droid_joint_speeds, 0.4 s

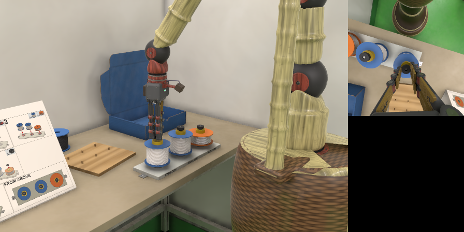R joints -21 4 37 105 0 33 -8, 463 168 142, 0 0 -100, -49 87 0, 26. Torso joints 250. Base. Camera -512 947 596, 72 -63 -30, -66 -76 1

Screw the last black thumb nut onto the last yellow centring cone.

[-0.01, 0.00, 0.00, 0.00, 0.00, -0.01, 2.10, 0.88, 0.000, 0.000, 0.000, 0.000]
